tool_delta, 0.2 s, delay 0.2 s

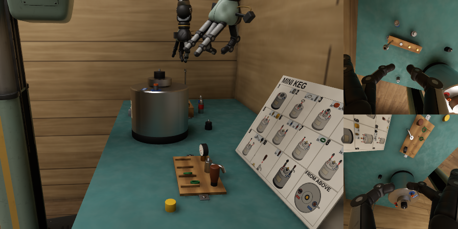R 136 48 808, -13 98 17, -81 -1 -58, 23, tips 0 -21 129, 23 102 129, 0 19 131, -23 103 129. L 62 109 1420, 1 100 0, 32 0 -95, 25, tips 0 22 145, 23 -103 129, 0 -20 146, -23 -102 130. Base. Camera 388, 0 28 96, 100 0 0

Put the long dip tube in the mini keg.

R500500500t500500500i500500500m500500500r500499501 L524468519500501490501t500500500i500500500m500500500r500498499 B500500500
